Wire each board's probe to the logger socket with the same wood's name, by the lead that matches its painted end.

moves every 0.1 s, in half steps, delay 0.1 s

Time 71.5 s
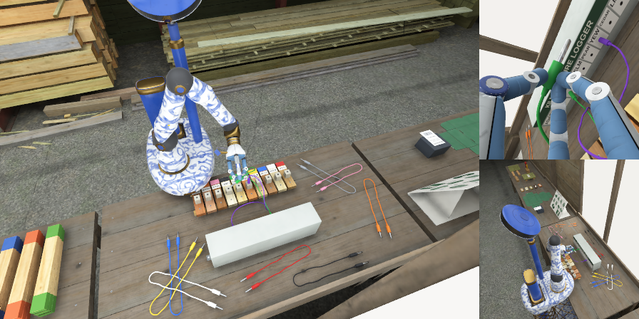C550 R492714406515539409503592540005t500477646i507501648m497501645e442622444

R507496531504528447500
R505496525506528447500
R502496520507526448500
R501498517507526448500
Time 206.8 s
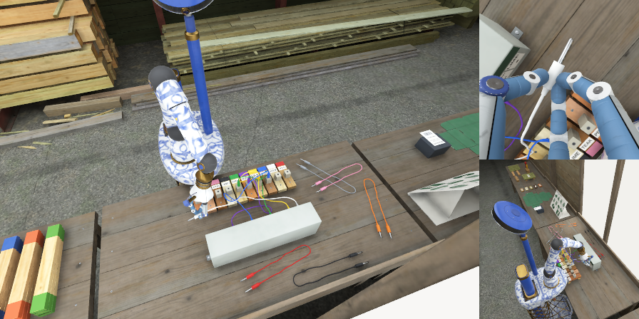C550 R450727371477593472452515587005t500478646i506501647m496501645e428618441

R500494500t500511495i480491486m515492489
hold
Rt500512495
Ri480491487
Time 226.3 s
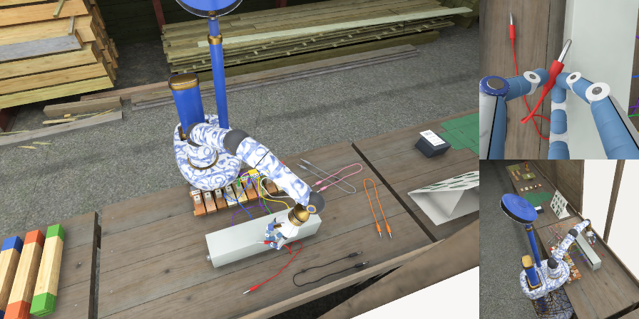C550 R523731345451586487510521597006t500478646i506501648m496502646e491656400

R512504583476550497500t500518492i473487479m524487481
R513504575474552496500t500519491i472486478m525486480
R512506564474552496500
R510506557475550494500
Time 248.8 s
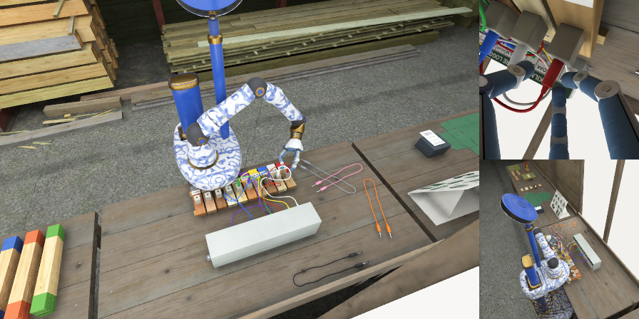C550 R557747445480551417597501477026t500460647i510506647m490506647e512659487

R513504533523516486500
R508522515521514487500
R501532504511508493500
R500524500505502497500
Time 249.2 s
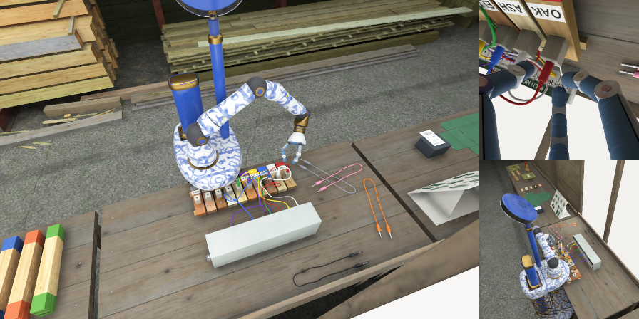C550 R560748453477563425595497468026t500460647i510506647m490506647e512658485

R500508500502500499500
R498500499
hold
hold
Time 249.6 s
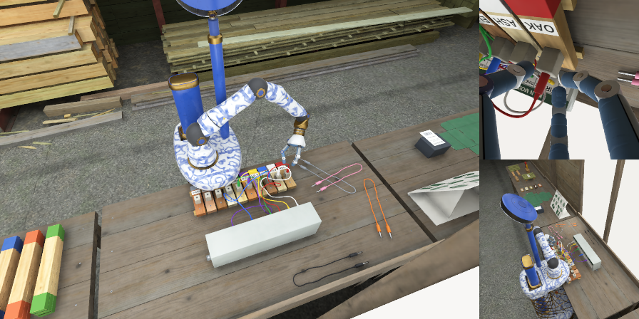C550 R560751453477565427594496467026t500460647i510506647m490506647e513659484

B500502500
B500506500
B499511500
B498515500
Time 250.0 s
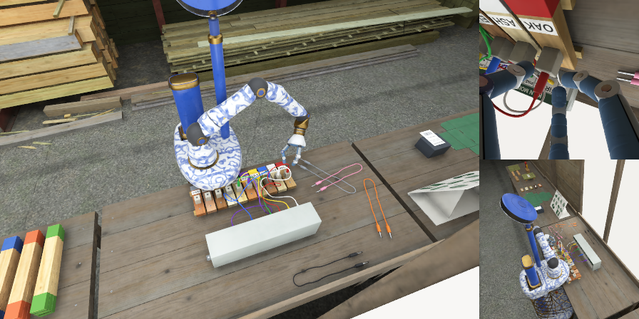C550 R561751453477565427594496467026t500460647i510506647m490506647e514659485

B498519500
B498522500
B498526500
B498529500
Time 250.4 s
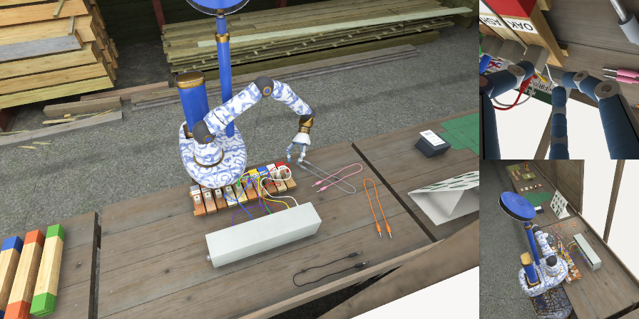C550 R569751457477565427594496467026t500460647i510506647m490506647e524659489

B498532500
B497534500
B497536500
B497538500
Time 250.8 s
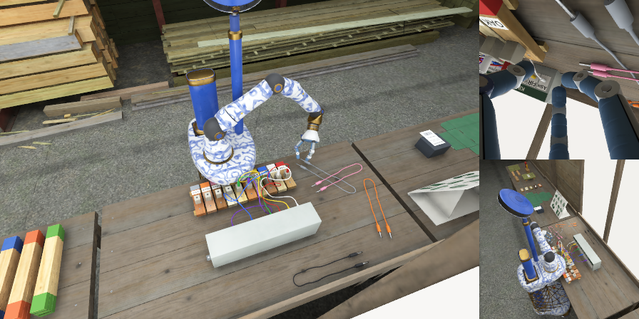C550 R581751461477565427594496467026t500460647i510506647m490506647e534659493

B497539500
B497540500
B497540500
B496540500
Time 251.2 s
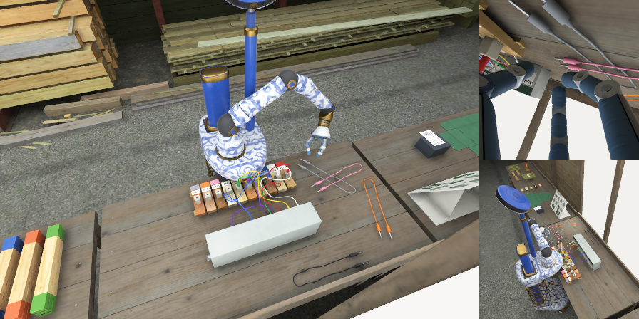C550 R597751468477565427594496467026t500460647i510506647m490506647e550659500

B496539500
B497538500
B498536500
B497534500
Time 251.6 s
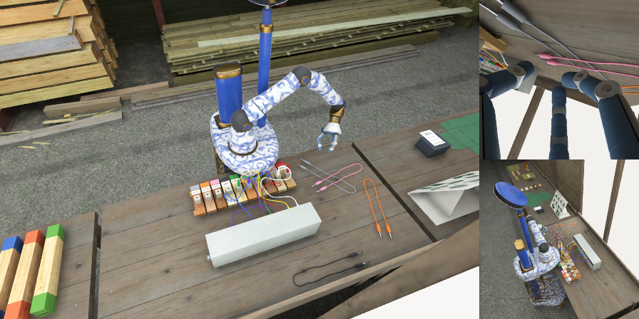C550 R613751475477565427594496467026t500460647i510506647m490506647e566659506

B497531500
B498529500
B498526500
B498522500
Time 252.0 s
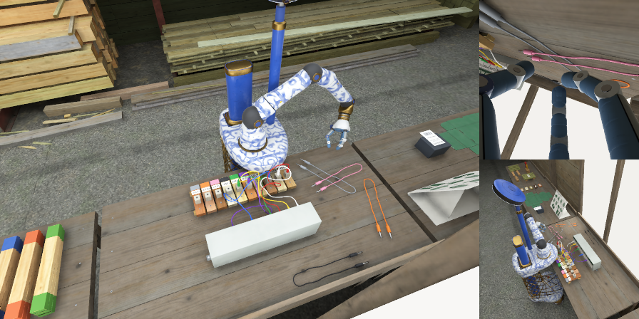C550 R626751480477565427594496467026t500460647i510506647m490506647e579659512

B499518500
B499514500
B499510500
B499505500
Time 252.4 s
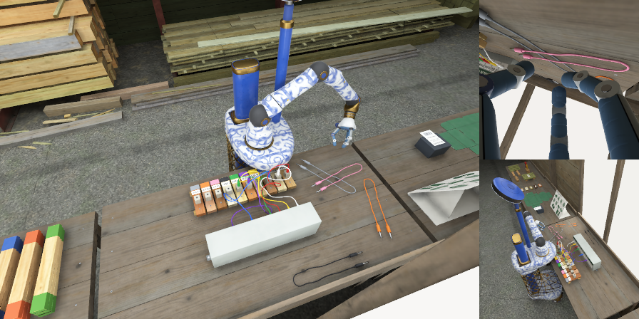C550 R635751483477565427594496467026t500460647i510506647m490506647e588659515

hold
hold
hold
hold
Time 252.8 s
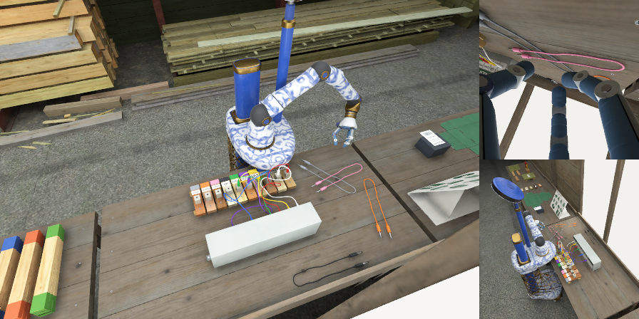C550 R635751483477565427594496467026t500460647i510506647m490506647e588659515

R494500473
R489500440502502499500
R483500411506504495500
R479500391507506496500
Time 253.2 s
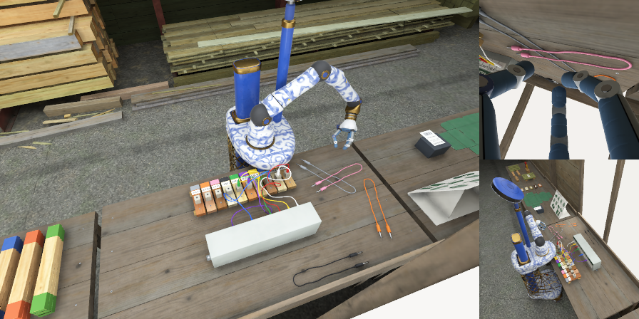C550 R634751477477565428594496467026t500460647i510506647m490506647e588657513

R477500384508506494500
R477502384508508494500
R477500384508508494500
R477500382509508492500
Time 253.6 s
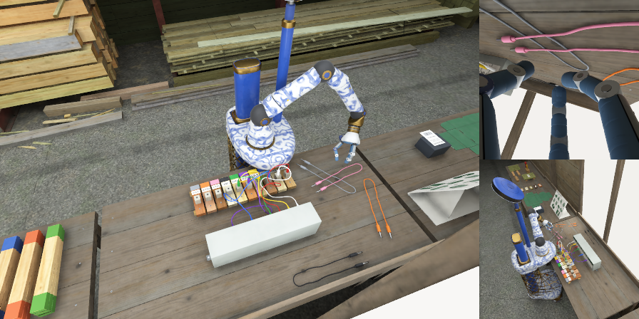C550 R629751453476570433592494462026t500460647i510506647m490506647e587650500

R475500382509510490500
R477502384509512490500
R477500384509512490500
R477500382512512489500
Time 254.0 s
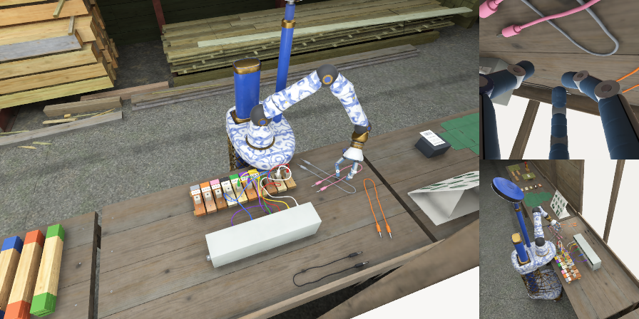C550 R625752427476576440588492454026t500460647i510506647m490506647e586647485

R477502382512514487500
R477502382511518485500
R477500384513520485500
R475500382513522483500
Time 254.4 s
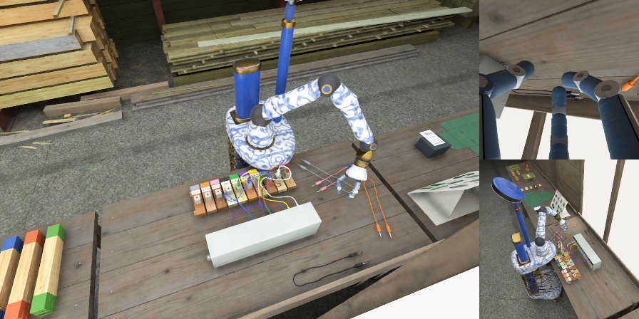C550 R620753401477583450581488443026t500460647i510506647m490506647e584648467

R475502382515524479500
R475502382516528476500
R475502382515532471500
R475502384516538467500
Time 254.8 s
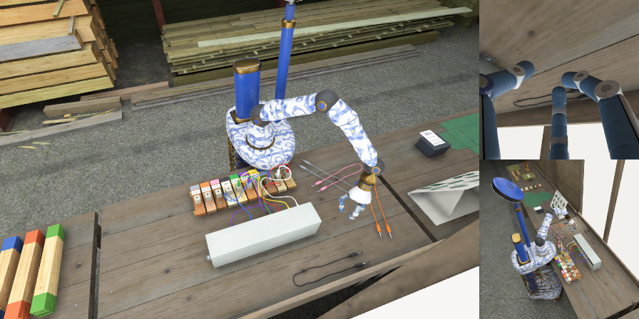C550 R615753375481591464567485427026t500460647i510506647m490506647e578653446

R476502392520544462500
R478504408522546456500
R484504430523546451500
R487504452524544449500
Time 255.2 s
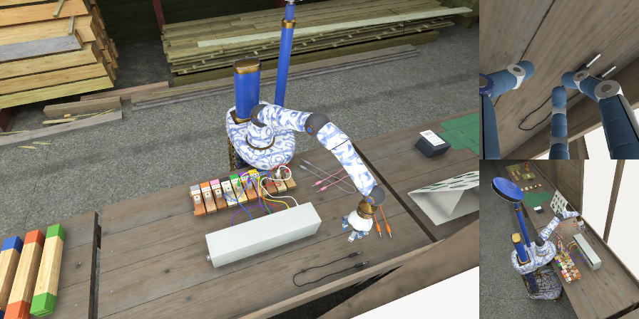C550 R610754352498598482535484408026t500460647i510506647m490506647e566664425

R488508463524540447500
R490512465525536445500
R490516470523526451500
R493520475518516460500
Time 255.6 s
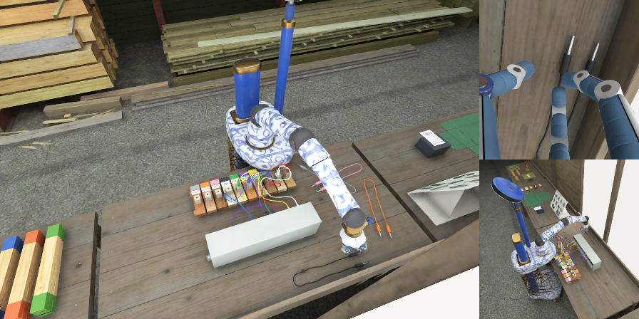C550 R608755342533594496501495400026t500460647i510506647m490506647e550670412

R497526482511508476500
R499528489
R502520499501500498500
R502506501
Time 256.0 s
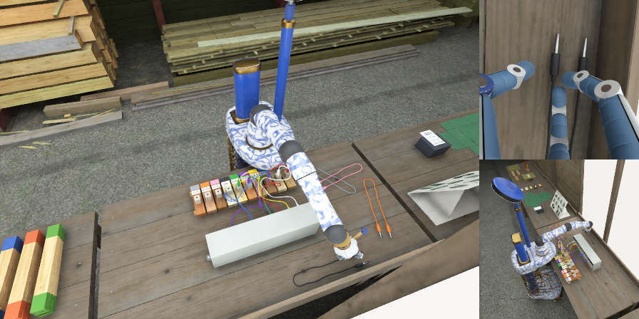C550 R607760338550587501493505400026t500460647i510506647m490506647e543680407

hold
hold
R509520498500502500500t500503500i497498500m502499500
R518536497500504500500t500506500i495497500m504497500
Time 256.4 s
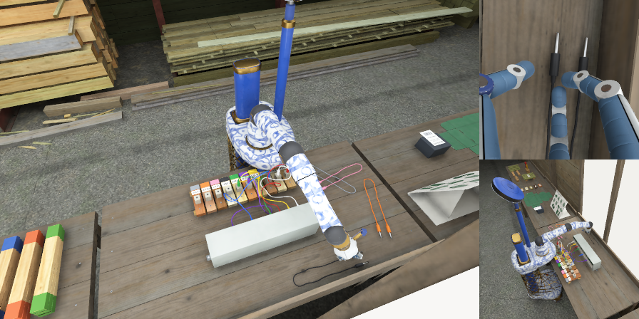C550 R608761338550586501493505400026t500460647i510506647m490506647e543681407

R518540495500504500500m504497500
R511534497500504500500t500506500i495497500m505497500
R506524500t500506500
R504518501t500506500i496499499
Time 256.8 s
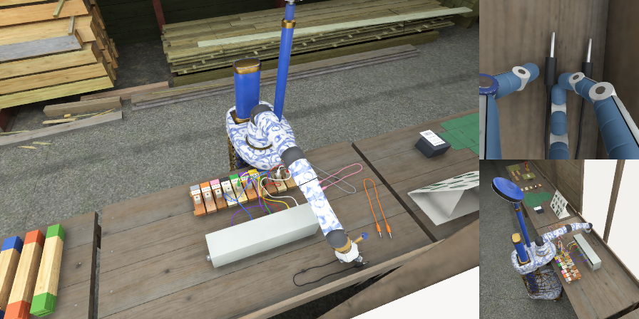C550 R611769337550586500490506401016t500466647i507503648m494502646e546688406

Rt500506500m500501501
R504514501499500502500
Rt500506499
Rt500507499
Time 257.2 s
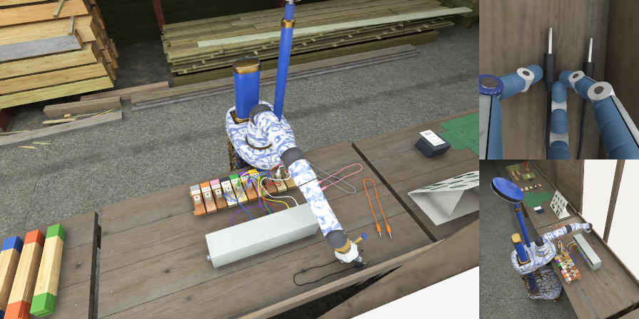C550 R611769337550586500490506401012t500471647i509503649m498501646e546689406

hold
hold
Rt500504499i490496495m502499499
Rt500512495i481491488m511494492
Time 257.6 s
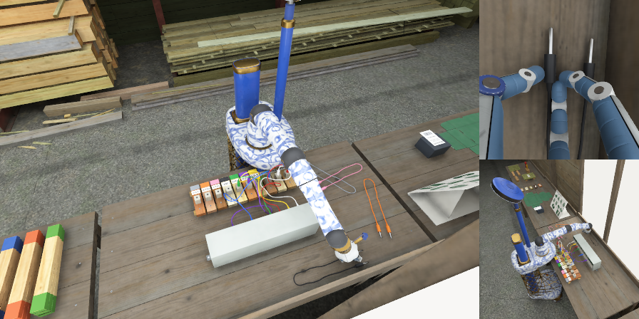C550 R611769337550587500490506401011t500472647i509503649m497501646e546689406

Rt500519492i473486480m519489485
R503514497t500521491i471486478m522489483
hold
Rt500518492m521490484
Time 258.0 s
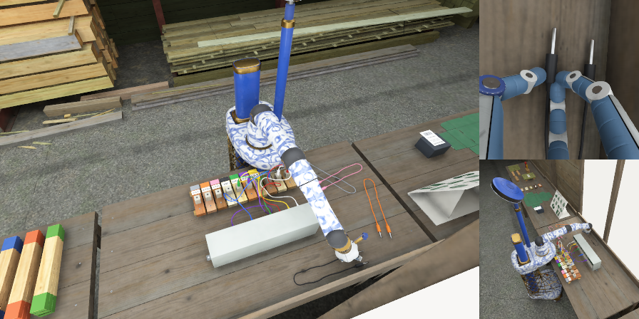C550 R611769338550587500490506401007t500475645i507499647m498499644e546689406

R499510496
R497502497
R495492496
R494480498
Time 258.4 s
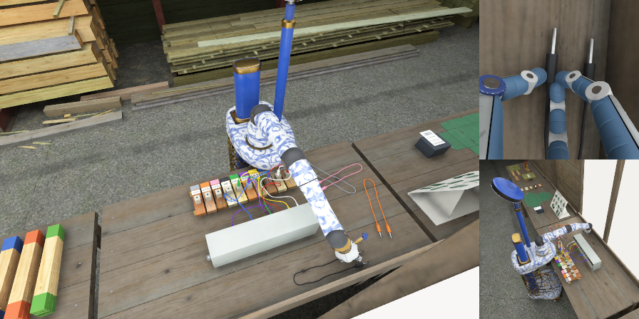C550 R611769337550587500490506401006t500476645i507499647m498499644e546688406

R494470500t500512496i478492486m515493490
R496478501
hold
hold
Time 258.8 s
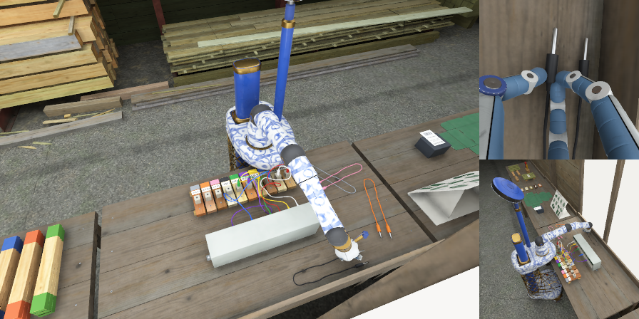C550 R610765337550587499490505401007t500476646i507500648m497499645e545684407

R498474512
R496446526498498499500
R495424538494490505500t500514495i477491485m517493489
R496420541489480509500
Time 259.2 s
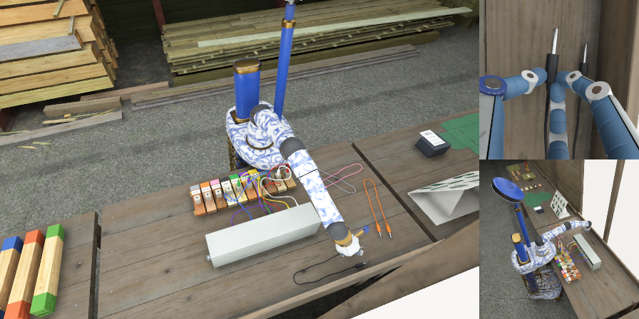C550 R609757341550587499491504400007t500476646i507500648m497499645e544676408

R498450527486474511500t500515493i475490482m519491486
R500488508486472512500t500517492i472488479m521489484
R500508500488476511500t500516493i474489482m520490486
R502512501492482506500t500512495i477491485m516492489
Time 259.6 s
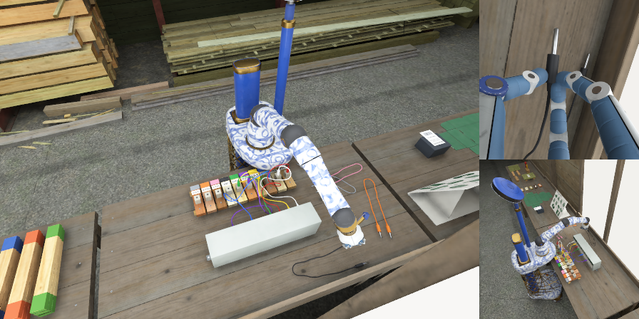C550 R609749345543590498510493401006t500477646i507500648m498500645e544664413

R500506500497490503500
R500502500
hold
hold
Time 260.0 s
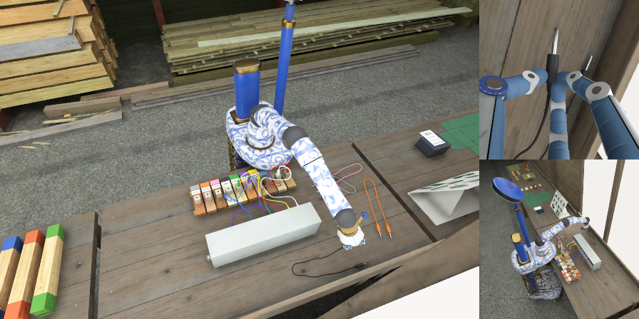C550 R609751345541591499517491402006t500477646i507500648m497500645e545666412

hold
B500495500
B501486500
B502476500
B503466500
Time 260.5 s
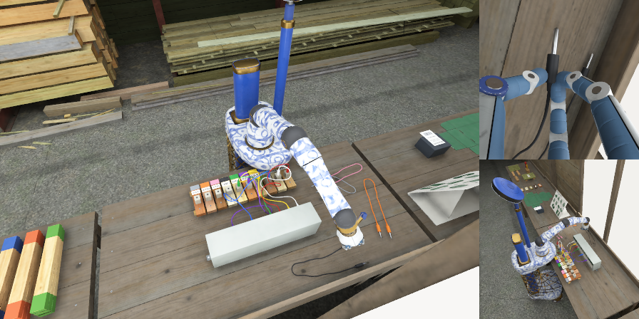C550 R607751345540591498517491402006t500477646i507500648m497500645e543665412

B504458501
B504452501
B504446500
B505442500
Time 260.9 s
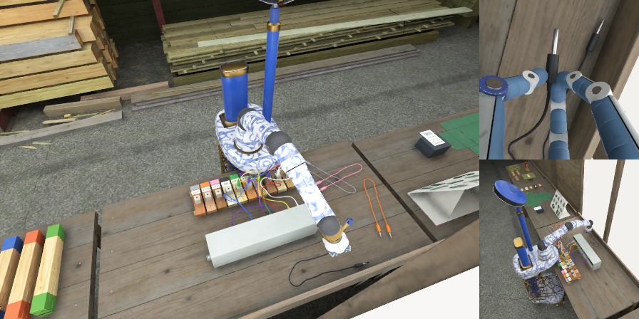C550 R590751338541591498517491402006t500477646i507500648m497500645e527665405

B505439501
B505438501
Rt500509496i481493488m513494492 B505440500
Rt500505498i486496493m508497496 B505442500
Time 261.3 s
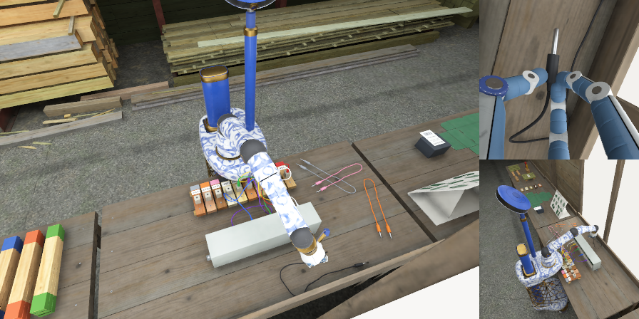C550 R566751328541591499517491402006t500477646i507500648m497500645e502665395

Rt500504499i487497494m506498497 B505446501
B504452501
Ri487496493m507497496 B503459500
Rt500505498m508497496 B503467500
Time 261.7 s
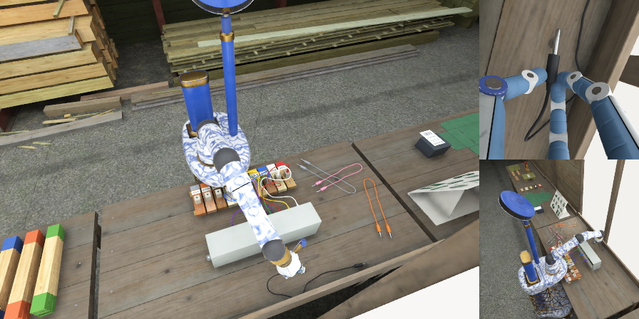C550 R544750319541591499517491402008t500476647i507501649m496501646e480665386

Ri487495493 B502476500
B501486500
hold
hold
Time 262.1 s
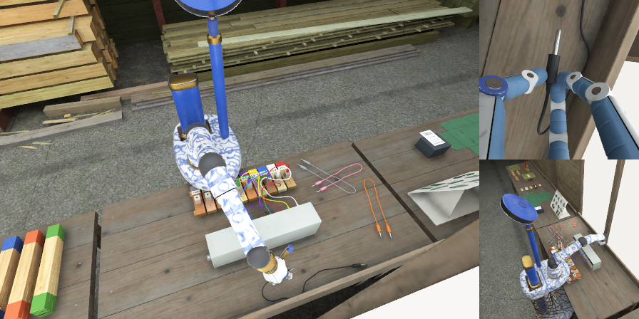C550 R533751314541591499517491402007t500476646i507501649m496501646e470665381

hold
hold
R471500500499498502500
R442500499498494501500
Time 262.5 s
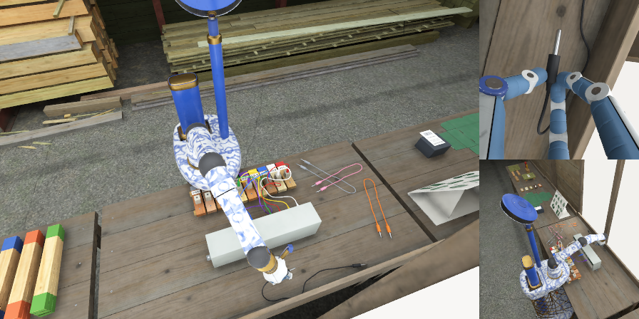C550 R533751314541591499517491402007t500476646i507501649m496501646e470665381

R410500500495490503500
R389500500494488505500
R383500500494486506500
R383502500494484506500
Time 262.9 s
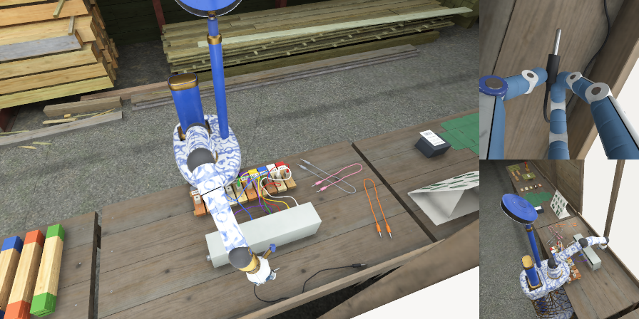C550 R515751314539592498523488403007t500476646i507501649m496501646e459659382

R383502500493482508500
R382502498493480508500
R382502498493478510500
R382502498491476510500
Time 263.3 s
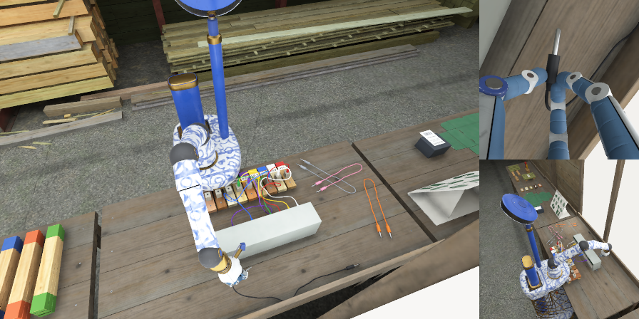C550 R489751314534594497537484408007t500476646i507501649m496501646e446654383

R383502500490472512500
R383502500490470512500
R384504498492468514500
R384504498492466514500
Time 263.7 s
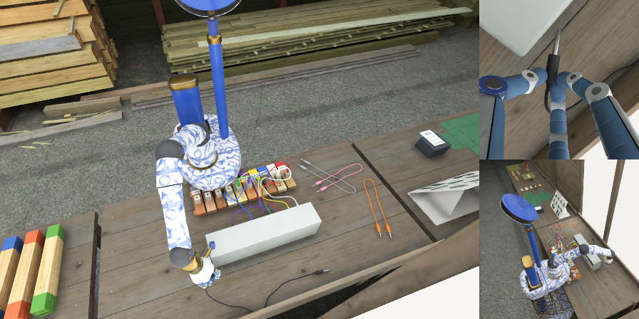C550 R463752313527596496556481420007t500476646i507501649m496501646e434652385

R385504499489462515500
R385504499488458517500
R387504499490454520500
R392504499491450522500
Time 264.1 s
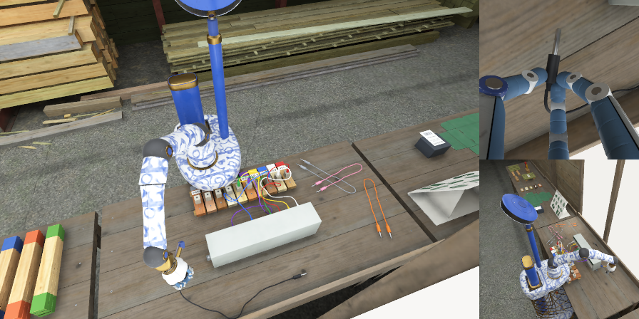C550 R437753312517598495579483441007t500476646i507501649m496501646e424652387

R400504499493448523500
R410506500495448524500
R423506500497448522500
R434504499497446522500
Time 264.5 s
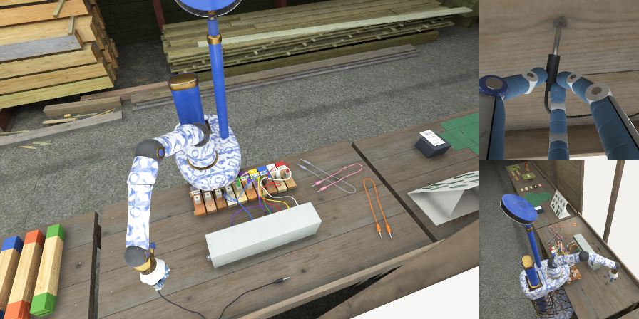C550 R414755312503600493597495477007t500476646i507501649m496501646e417654388

R446504500499446523500
R454506501501448523500
R465506498503448524500
R471506500505448525500
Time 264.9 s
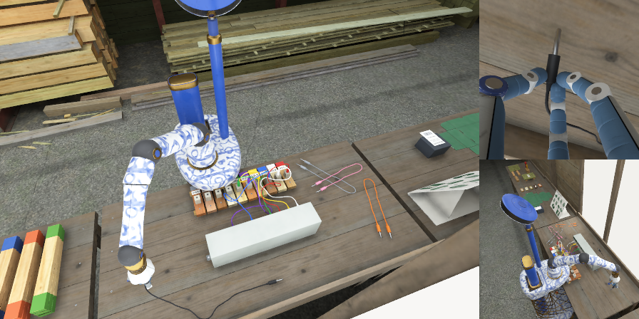C550 R401756312490599491598511517007t500476646i507501649m496501646e414655388

R479506500507450525500
R484506499510450524500
R484508499511450524500
R484508499513450525500
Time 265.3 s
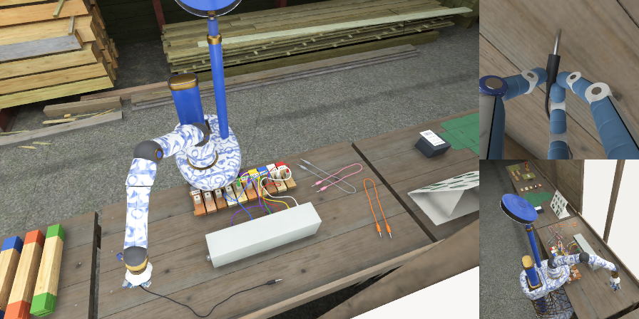C550 R395757311476596490580526554007t500476646i507501649m496501646e416655387

R487510500514450523500
R487512502516452524500
R487514502518452524500
R489518501520454525500
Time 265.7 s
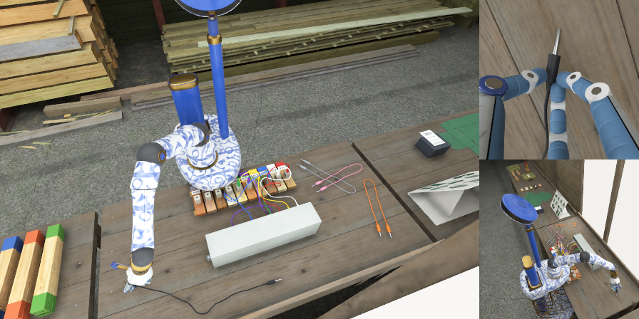C550 R391759311463592488548530582007t500476646i507501649m496501646e419656386

R491526502515464519500
R496534501511478514500
R499536502504490507500
R506532502
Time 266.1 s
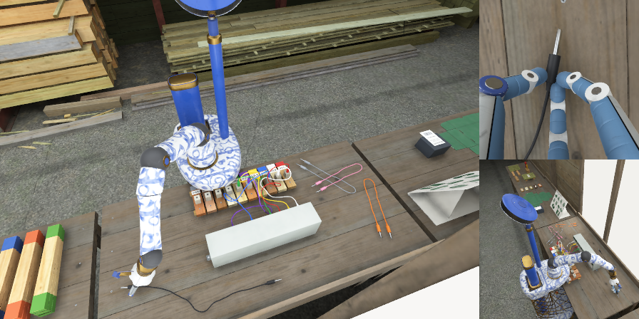C550 R389765312453587487520525595007t500476646i507501649m496501646e422660383

R503518503500500500500
hold
R500502500
hold
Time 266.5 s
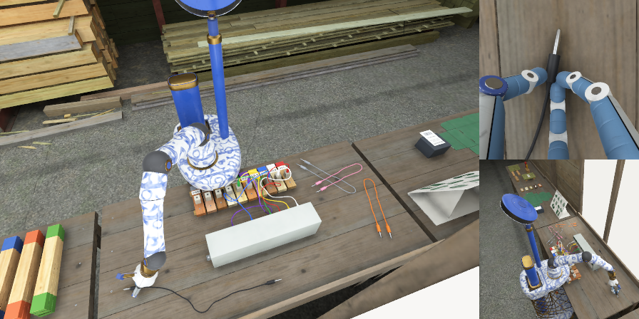C550 R389769312452587487518524595007t500476646i507501649m496500646e423662381

Rt500504499i490497495m506498497
Rt500501499i497499498m502499499
Rt500499500i501500500m499500500
Rt500499500i501501500m499501500
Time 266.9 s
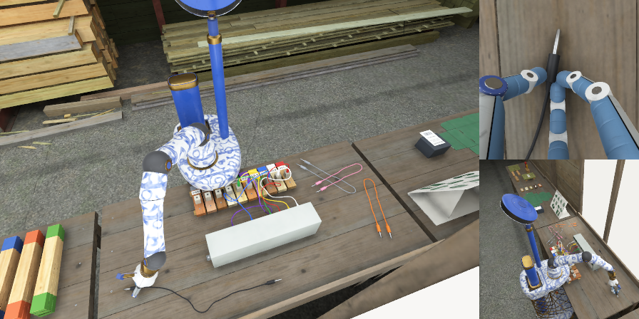C550 R389769312452587487518524595009t500475646i508501649m496500646e423662381

Rt500499500i501501500m497501501
Rt500498500m497502501
Rt500496500i502502500m494503501
Ri502502499m493504501
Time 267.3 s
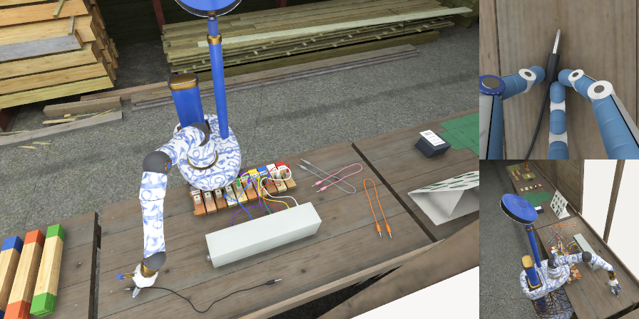C550 R389769312452587487518524595012t500473647i510502649m496500645e423662381

Rt500499499m493504501
Rt500502499m493504502
Rt500503500m493504503
R500498500t500504500
